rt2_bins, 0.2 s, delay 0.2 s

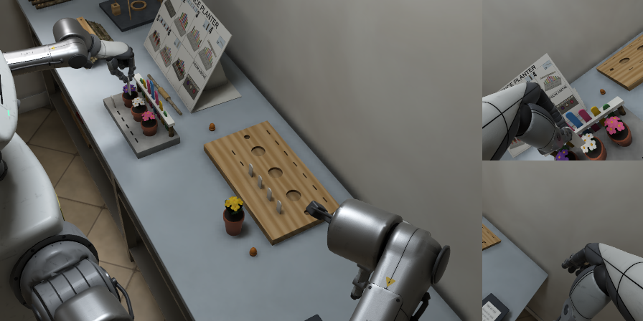R 496 -458 515, 0 0 -100, 100 0 0, 104, tips 9 -10 133, 25 112 135, 7 113 135, -11 113 131. L 576 567 197, 14 -2 -99, -98 13 -14, 0, tips 18 -45 133, 18 -57 135, 7 -48 68, -11 -46 60. Base. Camera -15 -723 1327, 43 53 -73, 79 -61 2

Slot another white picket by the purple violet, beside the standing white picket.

0 128 128 128 128 128 128 0 128 128 128 128 128 128 128 128 128 128 128 128 123 139 98 128 128 128 255 128 128 128 128 128 128 128 128 128 128 128 128 128 128 128
